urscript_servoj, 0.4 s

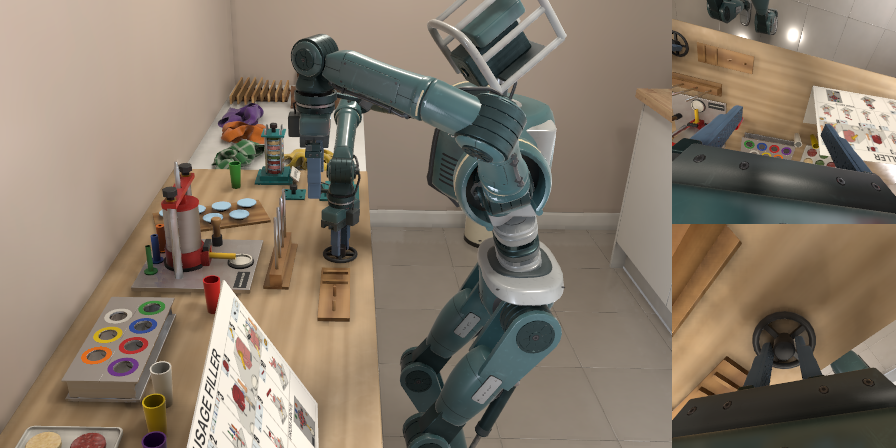R joints 94 32 -115 117 -98 69 117, 363 -100 23, 0 0 -100, -51 -86 0, 32. L joints -21 129 43 92 -52 103 -152, 400 338 389, 0 0 -100, 0 100 0, 110. Torso joints 408. Base. Camera 344 1428 826, 2 -90 -43, -100 -2 1
servoj([1.6420, 0.5510, -2.0007, 2.0445, -1.7055, 1.1964, 2.0455]) # right
rq_move(182) # right
servoj([-0.3661, 2.2519, 0.7581, 1.6086, -0.9126, 1.7891, -2.6488]) # left
rq_move(0) # left
set_torso([0.408])
set_base([0.000, 0.000, 0.0000])

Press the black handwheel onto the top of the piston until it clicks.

servoj([1.6501, 0.5540, -1.9944, 2.0496, -1.6957, 1.2035, 2.0441]) # right
rq_move(255) # right
